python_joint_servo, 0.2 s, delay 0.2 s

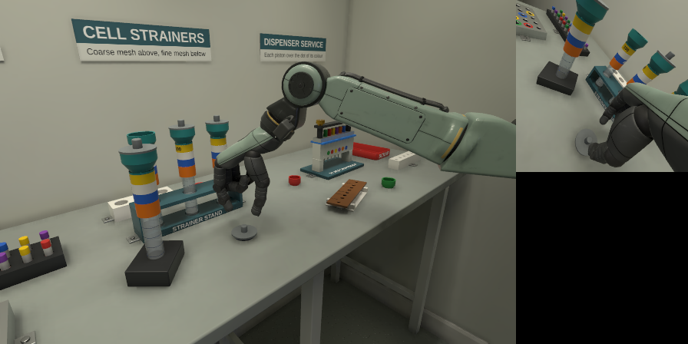R joints -53 -5 115 2 -73 -3, 335 377 69, 0 0 -100, 56 83 0, 24, tips 19 26 149, 20 87 150, 8 52 89, -13 48 80. Torso joints 712. Base. Camera -181 452 320, 92 -20 -33, -22 -98 -3
arm.servo_j([-0.919, -0.092, 2.014, 0.033, -1.282, -0.053])
arm.gripper.move(0.024)
arm.move_thumb(0.019, 0.026, 0.149)
arm.move_index(0.020, 0.087, 0.150)
arm.move_middle(0.008, 0.052, 0.089)
arm.move_ring(-0.013, 0.048, 0.080)
torso.move(0.712)
base.move(0.000, 0.000, 0.000)

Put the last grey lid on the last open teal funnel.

arm.servo_j([-0.919, -0.099, 1.992, 0.032, -1.249, -0.054])
arm.move_thumb(0.019, 0.027, 0.149)
arm.move_index(0.020, 0.085, 0.150)
arm.move_middle(0.008, 0.052, 0.090)
